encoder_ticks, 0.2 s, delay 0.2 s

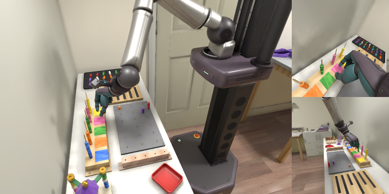R joints 12 62 44 94 80 -67 -21, 629 67 103, 33 10 -94, 31 -95 1, 12, tips 15 28 124, 15 66 125, 7 44 74, -10 40 65, -22 39 60. Torso joints 754. Base. Camera 614 699 611, -23 -78 -59, -96 29 -1
2188,2750,2543,3115,2963,1287,1811,12,15,28,124,15,66,125,7,44,74,-10,40,65,-22,39,60,754,0,0,2048

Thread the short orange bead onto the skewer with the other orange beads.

2339,2704,2492,3322,2698,1462,1853,12,15,28,124,15,66,125,6,44,74,-10,40,66,-22,39,59,754,0,0,2048
